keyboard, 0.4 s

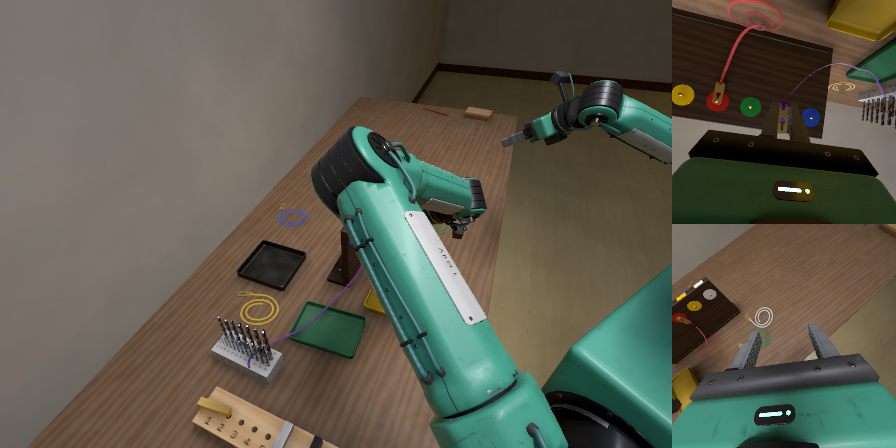R 450 470 861, -40 67 62, 84 0 54, 70. L 98 596 675, -74 60 32, -38 2 -92, 15. Base. Camera 762, -3 65 76, 100 4 0

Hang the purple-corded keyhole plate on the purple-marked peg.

L> a22 f17 w14 k1 e1 j1 x15
